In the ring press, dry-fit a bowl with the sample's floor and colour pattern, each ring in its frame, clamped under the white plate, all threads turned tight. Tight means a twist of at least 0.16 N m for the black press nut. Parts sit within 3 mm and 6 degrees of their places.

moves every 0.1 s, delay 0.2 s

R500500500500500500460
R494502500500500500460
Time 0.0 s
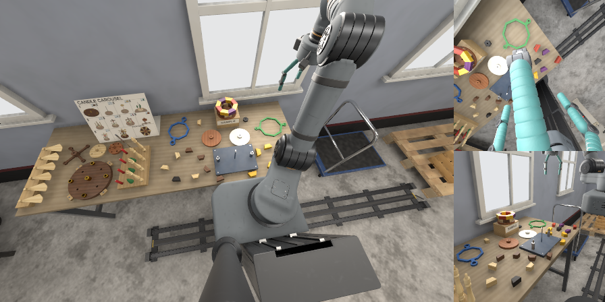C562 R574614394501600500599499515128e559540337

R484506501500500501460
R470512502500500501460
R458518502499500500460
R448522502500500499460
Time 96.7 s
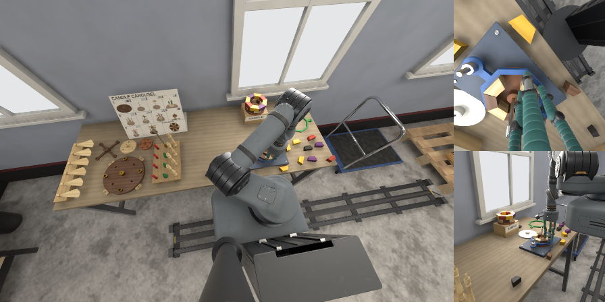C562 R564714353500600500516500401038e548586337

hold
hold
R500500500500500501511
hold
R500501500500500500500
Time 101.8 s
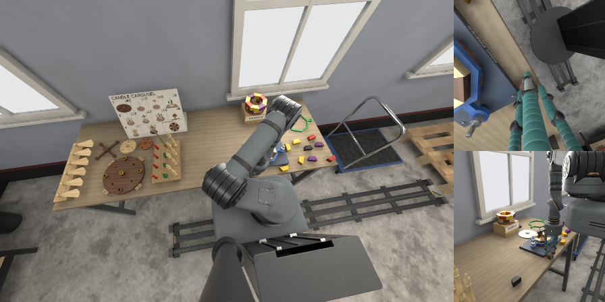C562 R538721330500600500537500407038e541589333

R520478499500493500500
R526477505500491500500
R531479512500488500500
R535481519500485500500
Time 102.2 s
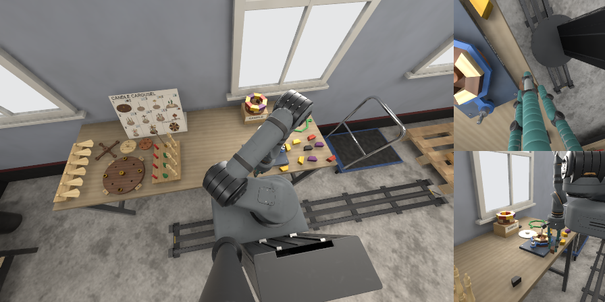C562 R545711330500600500545500411038e544580329

R536485524500484500500
R537488529500483500500
R535491532501483500500
R531495533501485500500
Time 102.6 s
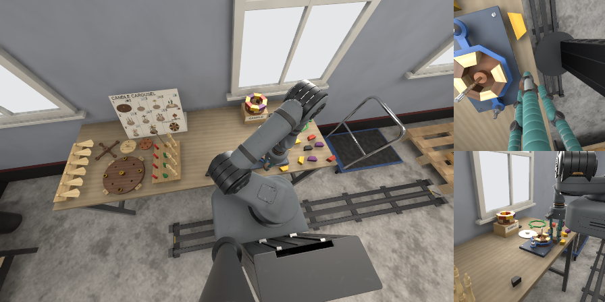C562 R560704338500600500564500423038e550573330

R524499531501488500500
R516503529501491500500
R508506525501494499500
R501507519
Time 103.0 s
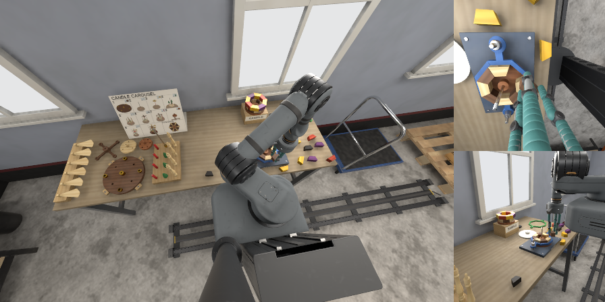C562 R572702350499600499578500437038e555573337

R498506512500499500500
hold
Re548482541
Re548481540
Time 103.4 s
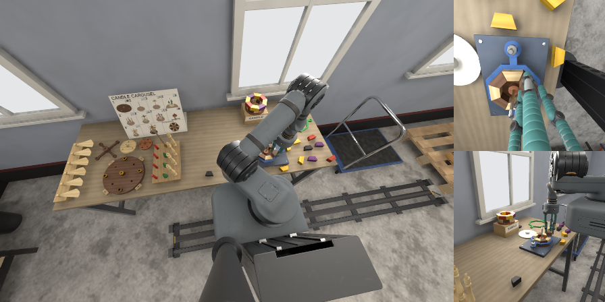C562 R574704358500600499581500441038e556577343

Re548481540
Re547481541
Re547481541
Re547481541
Re548481541
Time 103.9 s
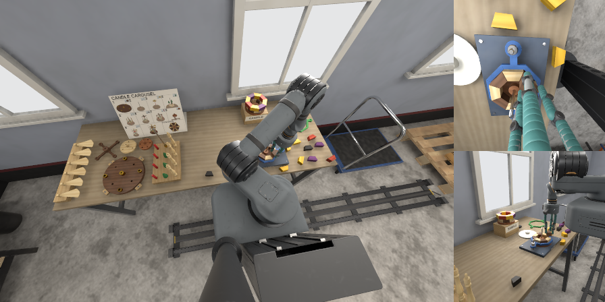C562 R574704359500600500581500441038e555577343

Re548482541
R500501500
Re548482541
hold
Re547481540
Re547481540
Re547481540
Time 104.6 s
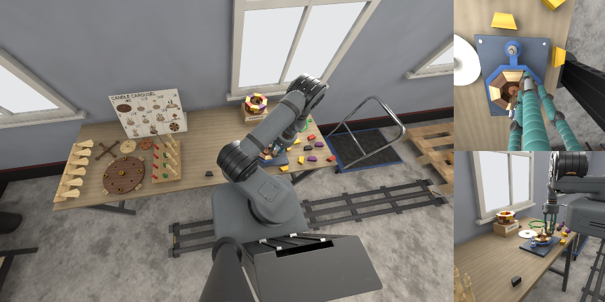C562 R574705359500600500581500441038e556577343

Re547481540
Re547481540
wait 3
R500502499
R500504498
R501505499
R500505500
R499505500
R498505501
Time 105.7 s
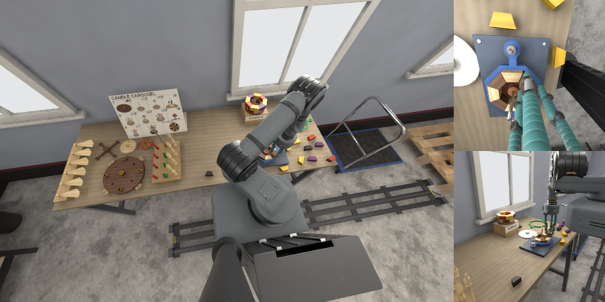C562 R574706358500600500581500442038e556579343

R498505501501500499500
R498505501
R499505500
R500505500
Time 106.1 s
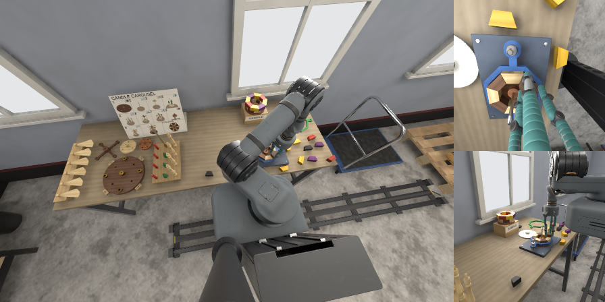C562 R573708359500600500581500441038e556580343

R501504500
R501503500
R501504499
R500505499
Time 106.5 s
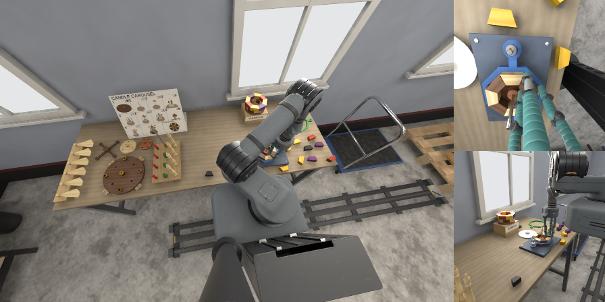C562 R573710359500600500581500441038e556582344

R500505500
R500504500
R500503500
R500503500
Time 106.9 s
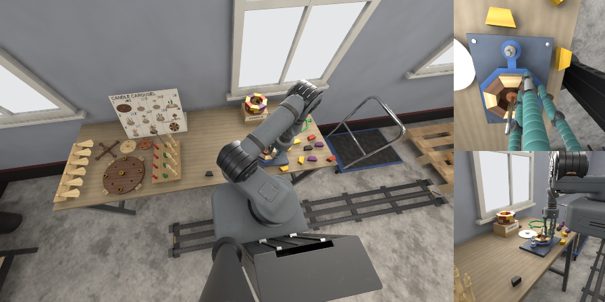C562 R573712358500600500581500441038e557584344

hold
R500502500
hold
hold
R500500500
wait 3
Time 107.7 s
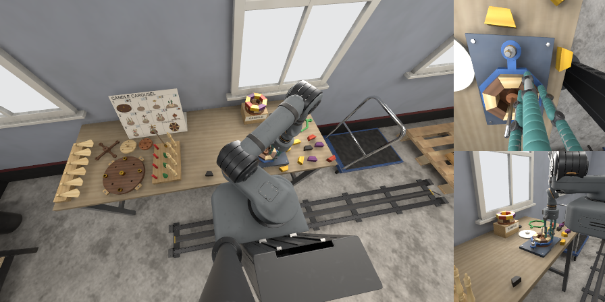C562 R573713358500600500581500441038e557585344

R500500500500500500511
hold
hold
hold
R500499500
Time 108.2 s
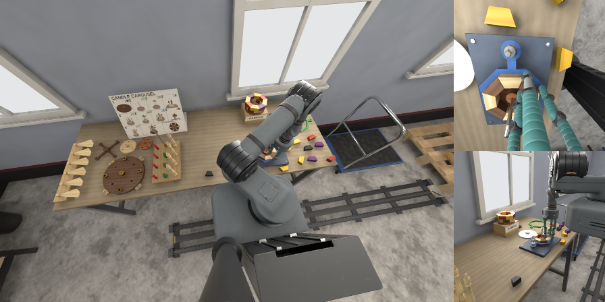C562 R573713358500600500581500441043e557585344

R500492500
R501485500500500500487
R503481501
R506482503499498501500
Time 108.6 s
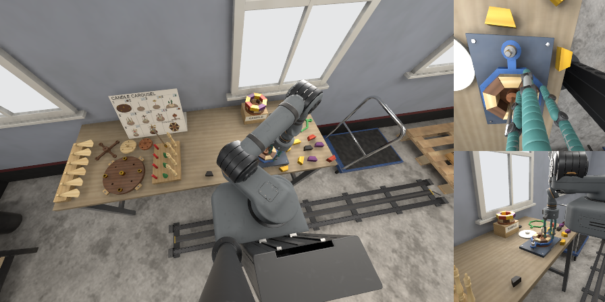C562 R573712358500600500581500441049e557583344

R510483509499495501500
R512485517500492500500
R510489525500488500500
R507493531500485500500
